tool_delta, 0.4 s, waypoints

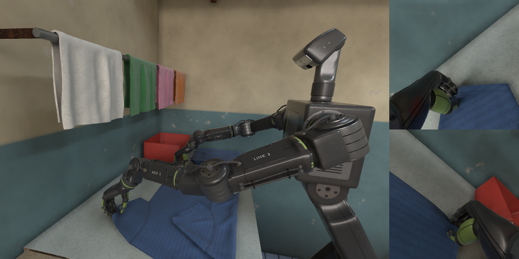R -68 472 1108, -1 100 0, -98 -1 21, 11, tips 15 32 124, 21 58 126, 4 58 125, -13 56 122, -28 59 109. L -277 471 666, 0 100 1, 98 0 -20, 10, tips 14 -34 124, 21 -61 125, 4 -57 125, -13 -57 122, -28 -59 110. Base. Camera 487, 1 21 98, 100 -4 0

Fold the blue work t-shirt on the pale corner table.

R499494504501499500489t500507500i500491499m500492500r500490500l500490500 L498506505499500500490t501492500i500507500m500508500r500508500l500510499 B500500500
